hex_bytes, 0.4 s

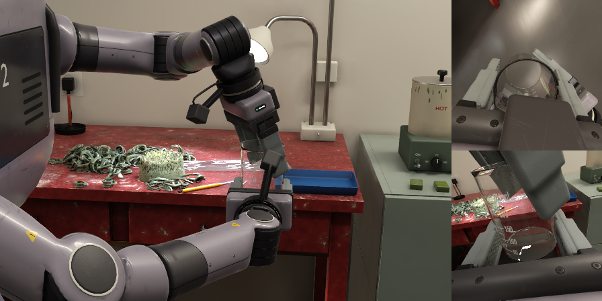R 63 348 1002, 9 0 100, 100 0 -9, 68. L 69 302 1003, 33 93 15, 42 0 -91, 71. Camera 487, 0 27 96, 100 -1 0

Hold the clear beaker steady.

8008008007FA8027FB6067FB7F88077FE8008060AD
